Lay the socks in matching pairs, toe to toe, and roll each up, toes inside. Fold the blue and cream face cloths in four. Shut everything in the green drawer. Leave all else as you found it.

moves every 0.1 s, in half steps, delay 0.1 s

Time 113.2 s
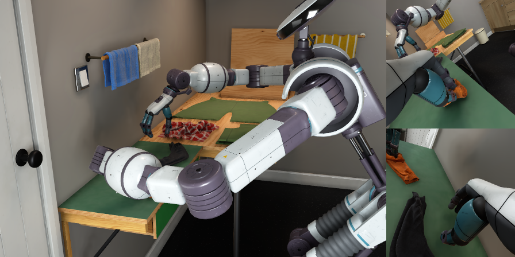C518 R456647695500600500413500452061t521517653i530599654m506598654e574602768 L453671601517594530454534418000t520456654i532437655m511437656e504617487

L501496504492500502500
L504492505489498505500
L504486507486498508500
L505482509482496509500
L505478511480494510500e488466501
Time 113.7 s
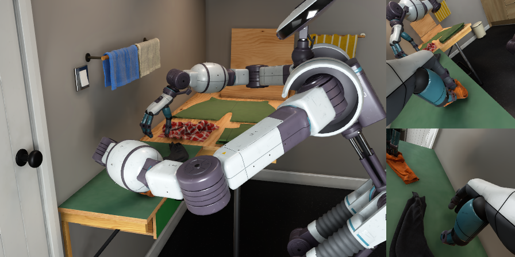C518 R456647695500600500413500452061t521517653i530599654m506598654e574602768 L453669602512597521453524415000t520456654i532437655m511437656e503614487

L506476513478492510500
L504474515476492511500
L505478517474492511500
L503478518476492511500
L503480520476490511500t506461483
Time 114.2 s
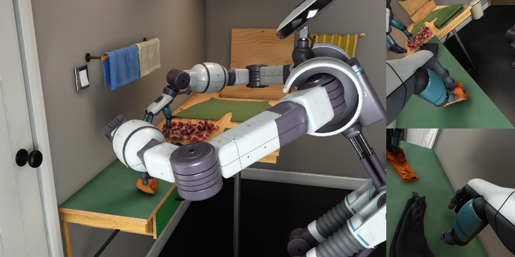C518 R456647695500600500413500452061t521517653i530599654m506598654e574602768 L454663606500600497459497409000t520456654i532437655m511437655e498604490

L504480522476490511500
L504482524476492511500e470470535
L503484524475492509500e468470540
L501486527475492509500
L501488527476492511500
